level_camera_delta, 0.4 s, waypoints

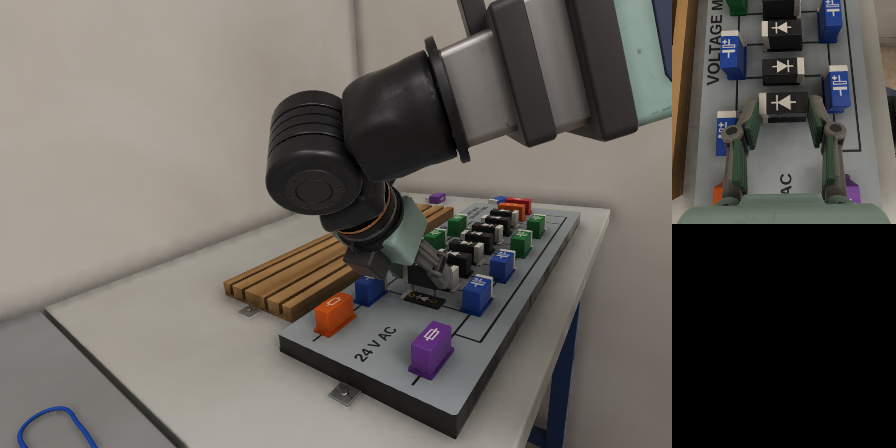R 83 193 409, 45 71 55, 77 0 -63, 45. Base. Camera 256, -3 30 95, 100 9 0

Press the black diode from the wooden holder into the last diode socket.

R499512500500500500485 B500500500
